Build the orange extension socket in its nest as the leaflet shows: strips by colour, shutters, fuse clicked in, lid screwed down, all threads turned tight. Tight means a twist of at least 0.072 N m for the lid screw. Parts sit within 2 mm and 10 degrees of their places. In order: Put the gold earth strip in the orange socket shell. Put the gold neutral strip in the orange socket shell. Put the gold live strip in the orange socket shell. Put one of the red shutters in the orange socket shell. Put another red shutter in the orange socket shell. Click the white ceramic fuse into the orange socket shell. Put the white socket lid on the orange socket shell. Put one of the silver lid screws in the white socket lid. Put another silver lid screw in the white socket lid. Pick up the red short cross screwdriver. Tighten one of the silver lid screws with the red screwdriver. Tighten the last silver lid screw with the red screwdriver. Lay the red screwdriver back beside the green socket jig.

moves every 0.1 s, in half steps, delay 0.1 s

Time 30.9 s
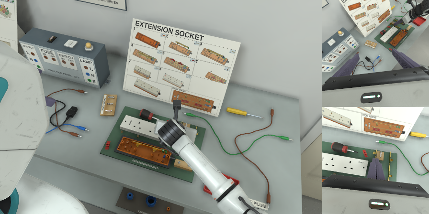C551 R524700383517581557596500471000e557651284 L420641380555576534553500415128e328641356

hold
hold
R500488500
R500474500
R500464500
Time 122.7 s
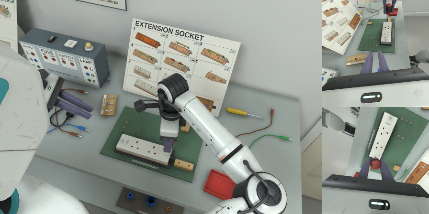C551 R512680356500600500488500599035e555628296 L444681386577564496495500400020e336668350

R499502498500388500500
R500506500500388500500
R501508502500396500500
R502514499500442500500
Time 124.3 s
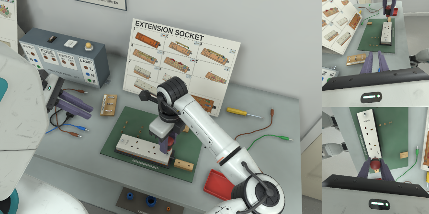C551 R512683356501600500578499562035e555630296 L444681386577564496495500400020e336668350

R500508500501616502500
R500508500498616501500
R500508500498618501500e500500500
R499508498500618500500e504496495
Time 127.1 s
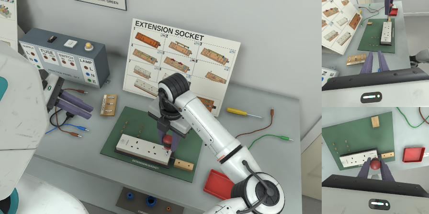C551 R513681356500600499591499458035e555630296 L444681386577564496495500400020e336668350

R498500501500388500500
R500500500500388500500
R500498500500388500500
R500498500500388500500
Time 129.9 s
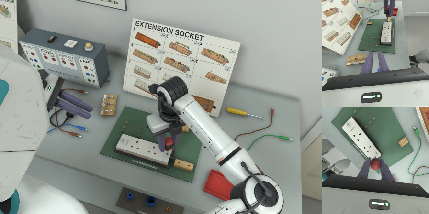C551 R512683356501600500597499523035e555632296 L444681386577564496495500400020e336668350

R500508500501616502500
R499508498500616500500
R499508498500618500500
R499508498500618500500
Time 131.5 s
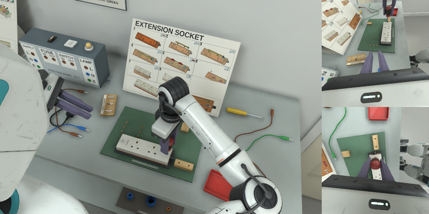C551 R512683356500600500447500415035e555631296 L444681386577564496495500400020e336668350

R500486500500464500500e502482499
R500494500500438500500
R500498500500412500500
R500500500500400500500
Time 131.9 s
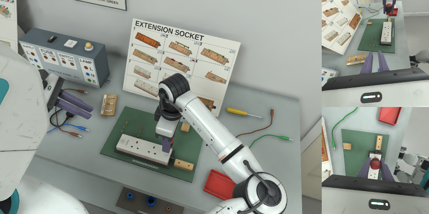C551 R512681356500600500483499401035e555628296 L444681386577564496495500400020e336668350

R500500500500398500500
R500500500500398500500
R500500500500398500500
R498500501500398500500
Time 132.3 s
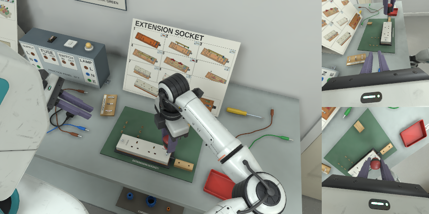C551 R513681356500600499557499418035e555629296 L444681386577564496495500400020e336668350

R498500501500398500500
R501500502500398500500
R500498500501396502500
R500498500501396502500
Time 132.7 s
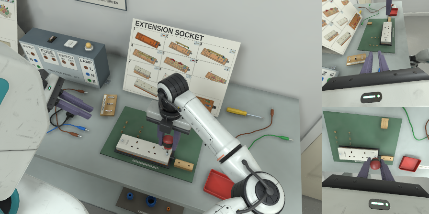C551 R512681356501600500598499482035e555629296 L444681386577564496495500400020e336668350

R500500500500398500500
R500502500500398500500
R500502500500398500500
R499504498500398500500e500496500
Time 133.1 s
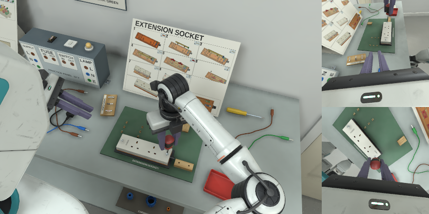C551 R512681356500600500582500557035e555630296 L444681386577564496495500400020e336668350

R499508498500406500500
R500516500500448500500
R500520500500496500500
R500514500500536500500
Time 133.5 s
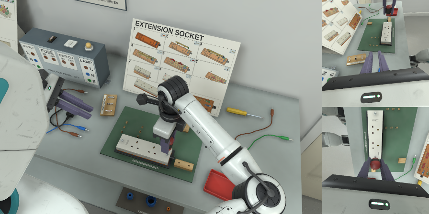C551 R512683356500600500544499590035e555630296 L444681386577564496495500400020e336668350

R500510500500560500500
R500508500498570501500
R500508500498574501500
R500508500500586500500
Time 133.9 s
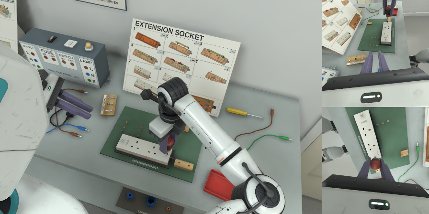C551 R512684356500600500578500563035e555631296 L444681386577564496495500400020e336668350

R500508500500600500500
R500508500500608500500
R500508500500610500500
R500508500500608500500e500500500
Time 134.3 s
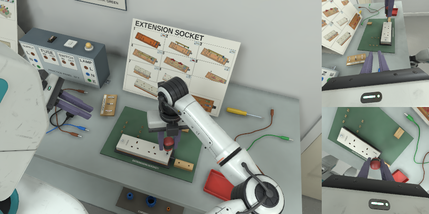C551 R512684356500600500600500493035e555631296 L444681386577564496495500400020e336668350

R500510500500608500500e500498500
R500510500500610500500e500500500
R500510500500610500500
R500510500500608503500
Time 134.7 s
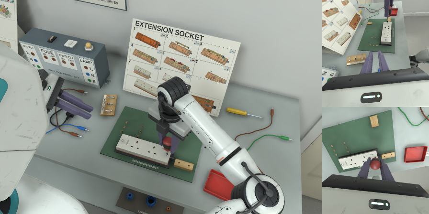C551 R513684356501600500563499422035e555631296 L444681386577564496495500400020e336668350

R499510498500604503500
R499510498500588500500
R499510498500570500500
R500510500498562501500
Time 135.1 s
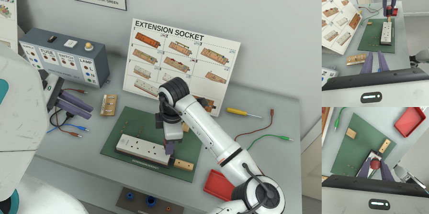C551 R513684356500600500498500400035e555631296 L444681386577564496495500400020e336668350

R500510500498560501500
R498510501498560501500
R498510501500556500500
R500510500500536500500
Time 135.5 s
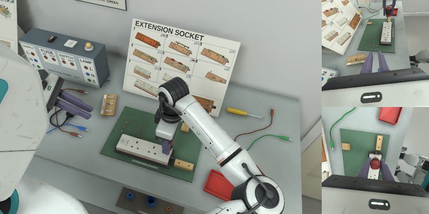C551 R513684356500600500457500410035e555632296 L444681386577564496495500400020e336668350

hold
R500510500
hold
R500510500500502500500
R500508500500488500500
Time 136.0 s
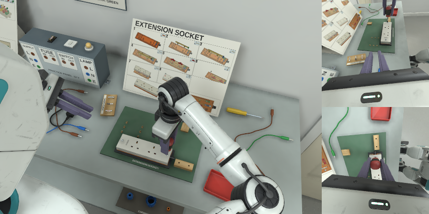C551 R513684356500600500449500414035e555632296 L444681386577564496495500400020e336668350

R500504500498476501500
R500500500498478501500
R500494500500486500500
R500482500
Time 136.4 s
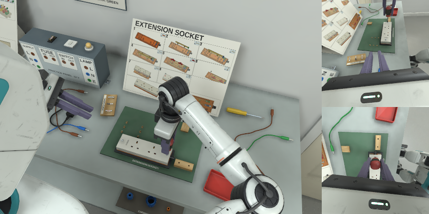C551 R513684356500600499461499408035e555631296 L444681386577564496495500400020e336668350

R498474501500496500500
R492478503500476500500e499474506
R485488503500450500500e495468506
R477492506500424500500e490482514
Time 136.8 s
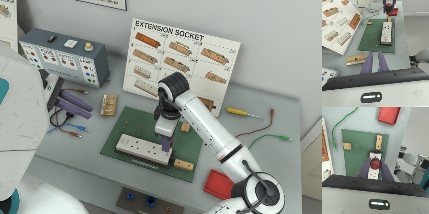C551 R511679356500600500475500403035e555626297 L444681386577564496495500400020e336668350

R473494510500406500500e487496519
R471494511501398502500e485494520
R470496509501396502500e483496522
R470496509500396500500
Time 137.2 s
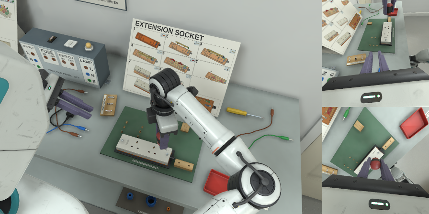C551 R505678358500600500545500411035e551625301 L444681386577564496495500400020e336668350

R470496509500396500500
R470496509500396500500
R470498509500396500500
R470500509500396500500e484480516
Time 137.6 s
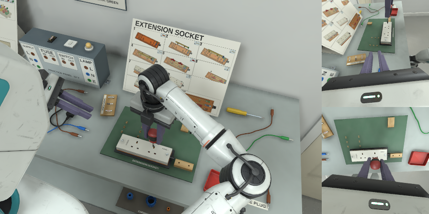C551 R499677360501600499595499470035e547626306 L444681386577564496495500400020e336668350

R471500511500396500500e484480516
R470498509501396502500e484492516 Le502502499
R470500509500396503500e481500518
R471500511500396500500
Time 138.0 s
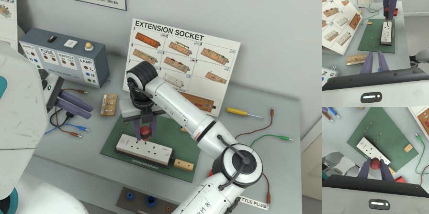C551 R492677362501600500588499547035e543623310 L444682386576564496495500400020e336668350

R470498509500396500500
R470500506500396500500
R470500509500396500500
R471500511500394500500
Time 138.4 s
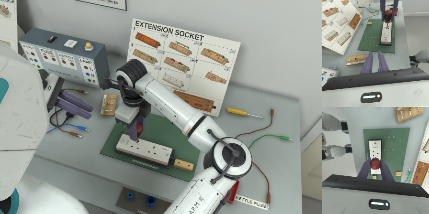C551 R485677364501600500528500596035e539623314 L444681386577564496495500400020e336668350

R470502509500394500500
R470502509500396500500
R470502509500396500500
R470506509500396500500
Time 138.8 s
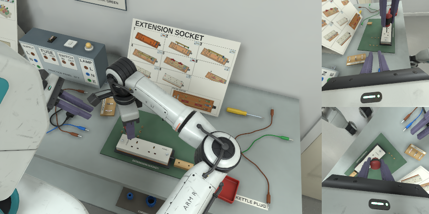C551 R479678366500600500451500587035e534624318 L444681386577564496495500400020e336668350

R471508508500400500500
R477510506500418500500
R485510506500442500500
R491508504500470500500
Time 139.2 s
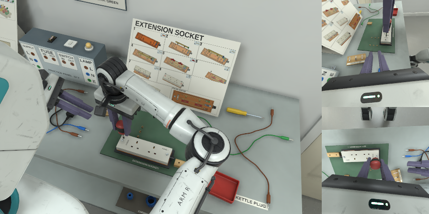C551 R473679368500600500407500537035e530625321 L444681386577564496495500400020e336668350

R497502502501490502500
hold
hold
R500508500499498498500
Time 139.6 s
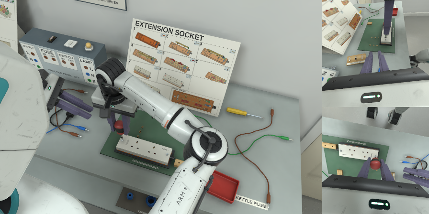C551 R473680368499600501404499529035e530625321 L444681386577564496495500400020e336668350

R498516501498494497500
R498518501
R499516498500506500500
R502510499500548500500
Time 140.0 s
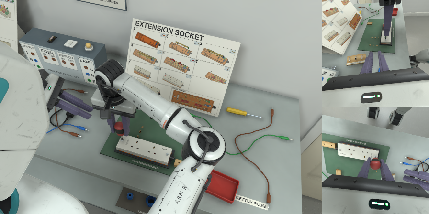C551 R472683368501600500404501527035e529627321 L444681386577564496495500400020e336668350

R500508500500590500500
R500508500500610500500
R500508500500614500500
R500508500500616500500
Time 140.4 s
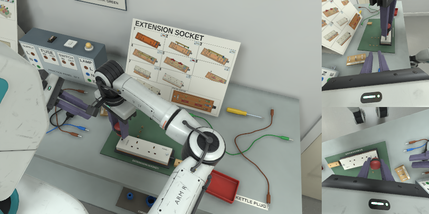C551 R472683369501600500441501580035e529627321 L444681386577564496495500400020e336668350

R500508500500616500500
R500508500501614502500
R500508500501614502500
R500508500500614500500
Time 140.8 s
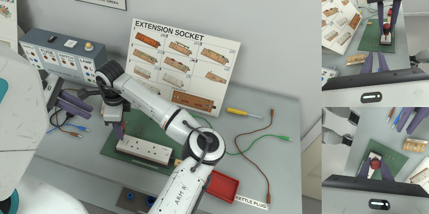C551 R472683369500600500523500597035e529627321 L444681386577564496495500400020e336668350

R500508500498614501500
R500508500501616502500
R500508500501616502500
R500508500500614500500
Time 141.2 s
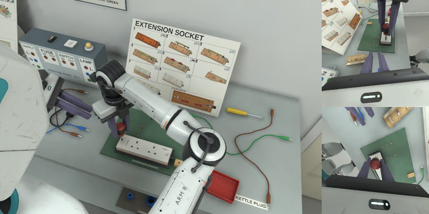C551 R472683369500600500589500546035e530627321 L444681386577564496495500400020e336668350

R500508500500614500500
R500508500500614500500
R500508500501616502500
R500508500501616502500
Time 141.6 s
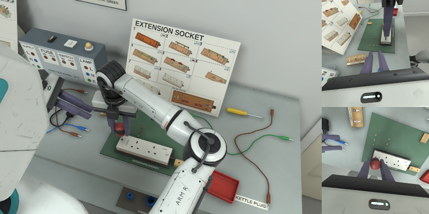C551 R473683369500600500593500462035e530627321 L444681386577564496495500400020e336668350

R498508501500614500500
R498508501500614500500
R498508501500614500500
R500508500501614502500
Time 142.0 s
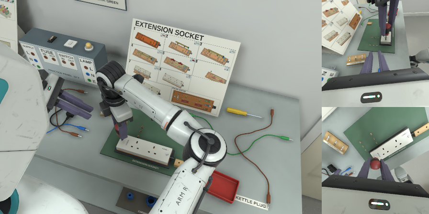C551 R473683368500600500532500405035e529627321 L444681386577564496495500400020e336668350

R500508500501608502500
R500508500500568500500
R500508503500524500500
hold
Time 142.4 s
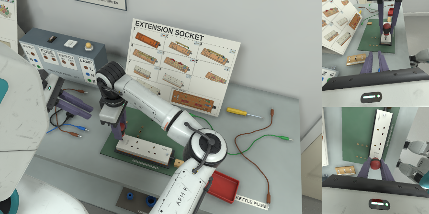C551 R472683368500600500471501404035e530627321 L444681386577564496495500400020e336668350

hold
R501496502501494502500
R500486500501484502500
R500482500500474500500
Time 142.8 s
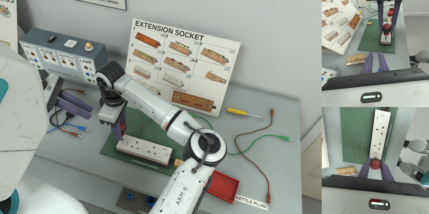C551 R473683368500600500474500403035e530627321 L444681386577564496495500400020e336668350

R500486500500464500500
R498494501500434500500
R500498500500404500500
R500500500500392500500
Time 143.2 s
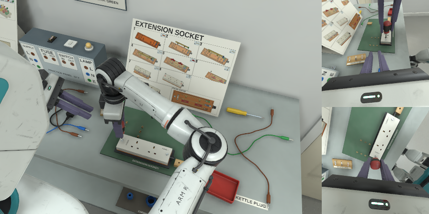C551 R472680368500600500515500401035e530626321 L444681386577564496495500400020e336668350

R500500500500388500500
R498500501500388500500
R498500501501388502500
R500500500501388502500
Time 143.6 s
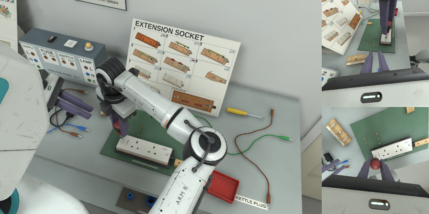C551 R472680369500600500584500446035e529626321 L444681386577564496495500400020e336668350

R502500499500388500500
R500500500500388500500
R498500501500388500500
R500500500500388500500
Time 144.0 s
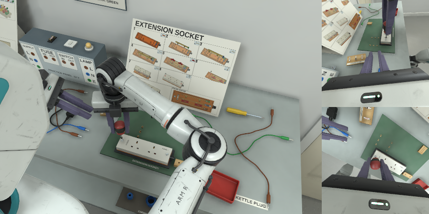C551 R472680369499600499596501528035e529626321 L444681386577564496495500400020e336668350

R500498500500388500500
R500498500500388500500
R500500500500388500500
R500500500500388500500
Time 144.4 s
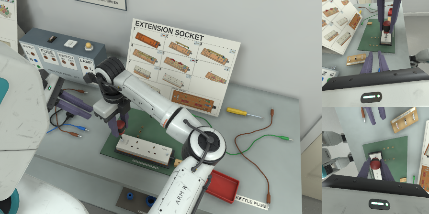C551 R472680369500600499542501591035e529626321 L444681386577564496495500400020e336668350

R500500500500388500500
R500500500500388500500
R502500499500388500500
R502500499500388500500
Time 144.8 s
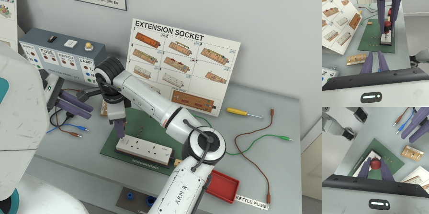C551 R472680369500600500459500591035e529626321 L444681386577564496495500400020e336668350

R499502498500388500500
R499504498499388498500
R500508500499398498500
R500516500500442500500
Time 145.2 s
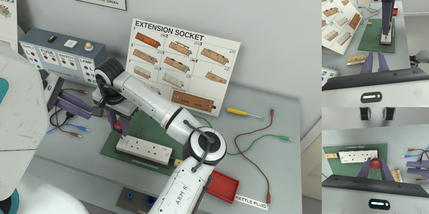C551 R472681368501600500405501530035e529626321 L444681386577564496495500400020e336668350

R500520500500496500500
R500512500500554500500
R500510500500598500500
R500508500500614500500
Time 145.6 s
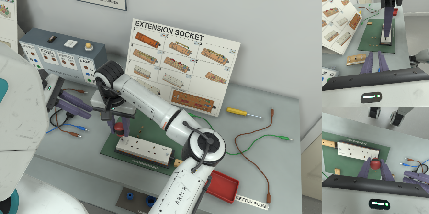C551 R472683368501600500409501541035e529627321 L444681386577564496495500400020e336668350

R500508500500618500500
R500508500498618501500
R500508500498618501500
R500508500500618500500
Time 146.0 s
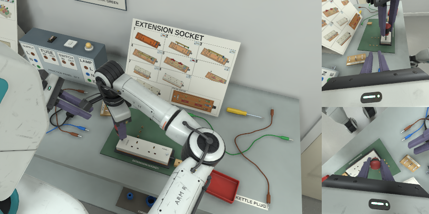C551 R472683369500600499474501596035e529628321 L444681386577564496495500400020e336668350

R500508500500618500500
R500508500500618500500
R500508500500618500500
R500508500500618500500
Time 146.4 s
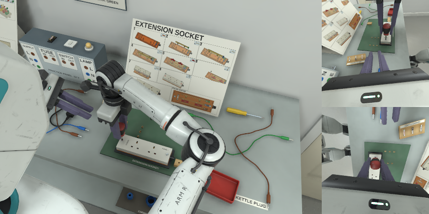C551 R472683369500600499558500581035e529628321 L444681386577564496495500400020e336668350

R500508500501618502500
R500508500501618502500
R500508500500618500500
R500508500498618501500
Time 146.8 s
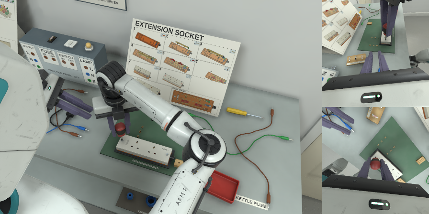C551 R473683369500600500600500507035e530628321 L444681386577564496495500400020e336668350

R500508500500618500500
R500508500500620500500
R498508501500618500500
R498508501500618500500
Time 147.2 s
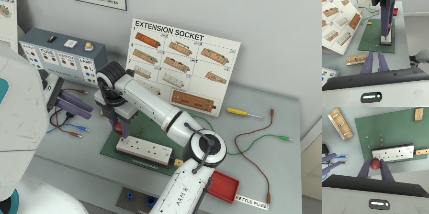C551 R473683368500600500568500427035e530628321 L444681386577564496495500400020e336668350

R500508500500618500500
R500508500501618502500
R500508500501610502500
R498508501500570500500
